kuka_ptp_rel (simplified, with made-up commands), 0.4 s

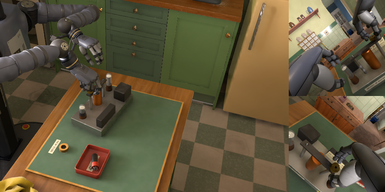R joints 129 46 -116 119 -102 69 -101, 520 -167 167, 2 3 -100, 100 -7 1, 36, tips 15 20 125, 24 71 126, 6 72 126, -10 43 59, -22 41 52. L joints 80 35 -71 135 27 -81 70, 489 6 182, 49 -23 -84, -76 36 -54, 38, tips 14 -20 124, 23 -73 126, 6 -73 125, -10 -41 66, -21 -39 60. Torso joints 611. Camera 881 -1162 1073, -10 74 -66, 98 19 7

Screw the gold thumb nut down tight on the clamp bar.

R: PTP_REL {A1 -0.21, A2 -0.66, A3 -0.07, A4 -1.04, A5 0.31, A6 0.23, A7 -0.80}
R: GRIP(36.8)
R: SET_middle({middle_x 0.0, middle_y -0.3, middle_z -1.0})
R: SET_ring({ring_x 0.1, ring_y -0.7, ring_z 1.7})
R: SET_little({little_x 0.2, little_y -0.5, little_z 3.8})
L: PTP_REL {A1 -0.02, A2 0.03, A3 0.00, A4 -0.04, A5 0.00, A6 0.07, A7 -0.02}
L: GRIP(38.2)
